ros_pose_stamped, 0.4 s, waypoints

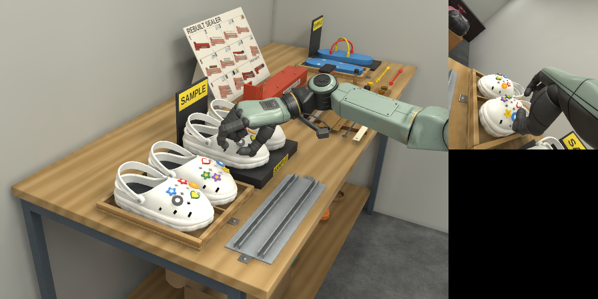R 659 146 104, 47 34 -81, 34 78 52, 20, tips 22 29 129, 22 84 131, 8 52 89, -13 48 80. Base. Camera 76 963 644, 52 -71 -47, -80 -60 2
pose: {position: {x: 0.6588, y: 0.1460, z: 0.1044}, orientation: {x: 0.234, y: 0.923, z: 0.233, w: 0.197}}
gripper: {position: 0.0204}
thumb: {thumb_x: 0.0223, thumb_y: 0.0285, thumb_z: 0.1285}
index: {index_x: 0.0225, index_y: 0.0841, index_z: 0.1306}
middle: {middle_x: 0.0083, middle_y: 0.0520, middle_z: 0.0893}
ring: {ring_x: -0.0135, ring_y: 0.0484, ring_z: 0.0796}
base: {forward: 0.0000, left: 0.0000, turn_left: 0.000}

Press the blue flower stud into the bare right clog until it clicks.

pose: {position: {x: 0.6453, y: 0.1364, z: 0.1410}, orientation: {x: 0.431, y: 0.828, z: 0.287, w: 0.216}}
gripper: {position: 0.0205}
thumb: {thumb_x: 0.0223, thumb_y: 0.0284, thumb_z: 0.1285}
index: {index_x: 0.0224, index_y: 0.0840, index_z: 0.1306}
middle: {middle_x: 0.0083, middle_y: 0.0521, middle_z: 0.0894}
ring: {ring_x: -0.0135, ring_y: 0.0484, ring_z: 0.0797}
